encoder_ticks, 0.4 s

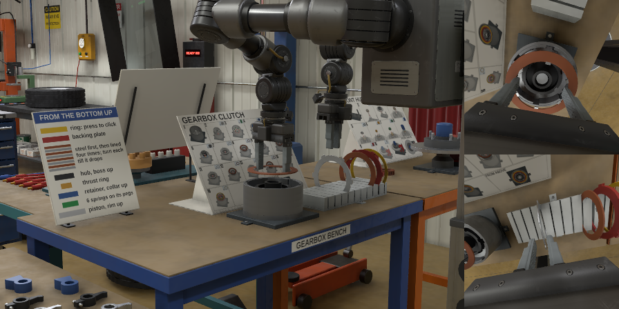R joints 101 19 -119 118 -59 -2 6, 439 -135 995, 0 5 -100, -1 -100 -5, 22. L joints 94 16 -117 113 -65 -6 94, 441 128 959, 0 0 -100, -100 1 0, 85. Torso joints 847. Camera -720 1420 1268, 71 -69 -16, -70 -71 0
3202,2263,689,3387,1372,2022,2113,22,3123,2229,720,3329,1310,1984,3119,85,847

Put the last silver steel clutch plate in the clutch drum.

3195,2232,678,3370,1352,2023,2125,22,3120,2231,719,3327,1312,1981,3116,110,847
